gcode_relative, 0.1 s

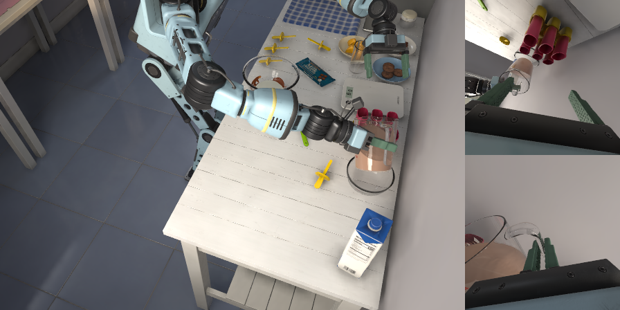R 759 -427 223, 96 16 -24, 28 -74 61, 10. L 712 -120 210, 34 -78 -53, 89 45 -9, 110. Base. Camera 614 -1196 1057, -23 56 -79, 93 36 -1

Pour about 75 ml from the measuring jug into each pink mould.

T1 G91 G1 X0.0 Y0.0 Z0.0 A0.0 B0.0 C0.0 S0.0
